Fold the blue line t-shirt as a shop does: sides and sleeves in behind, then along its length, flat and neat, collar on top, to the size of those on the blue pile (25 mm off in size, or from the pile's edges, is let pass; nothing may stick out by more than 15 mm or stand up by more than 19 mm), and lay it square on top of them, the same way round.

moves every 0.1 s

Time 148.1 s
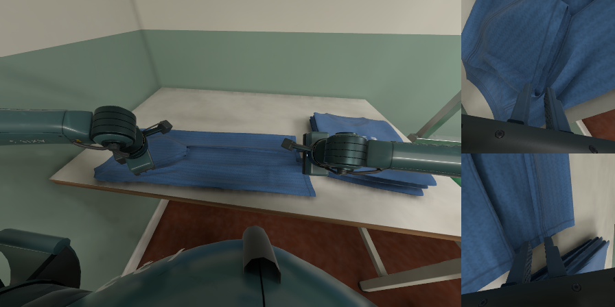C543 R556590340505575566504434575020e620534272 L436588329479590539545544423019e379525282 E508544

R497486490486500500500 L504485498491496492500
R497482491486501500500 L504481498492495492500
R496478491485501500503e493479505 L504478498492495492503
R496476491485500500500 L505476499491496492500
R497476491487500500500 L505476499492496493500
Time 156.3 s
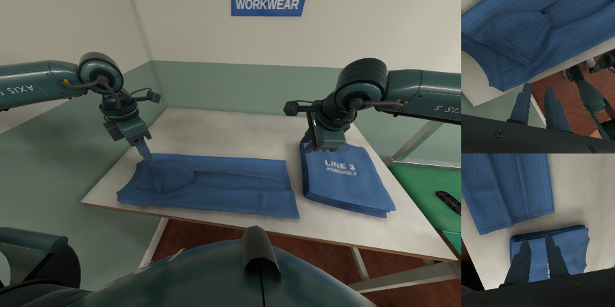C543 R554575334505593537504463593023e616522275 L439579327500600500569500428020e379523282 E508544

R499493500e500490501 L500493500
R500498500
hold
hold
hold
hold
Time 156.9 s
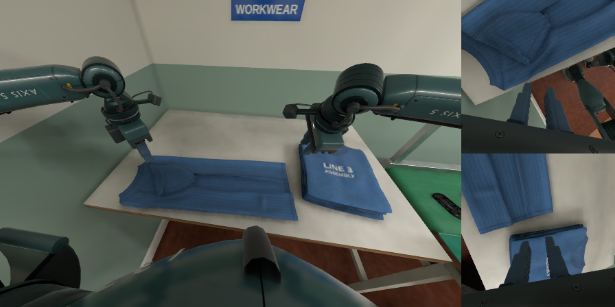C543 R554576334505593537504463593023e616522275 L439580327500600500569500428020e379523282 E508544

B506501496
B518503488
L500501502 B534506478
R500502503 B546508471
L500501503499499500500 B553509467
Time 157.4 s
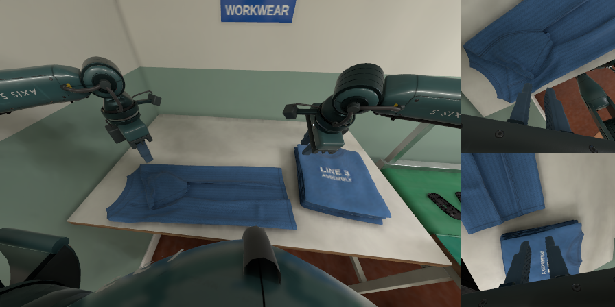C543 R554576334505593537504463593023e616523275 L439580327500600501569500428020e379523282 E508544

B552509466
L501500499500500500500 B546508470
L500500499 B533506478
B517503489
hold
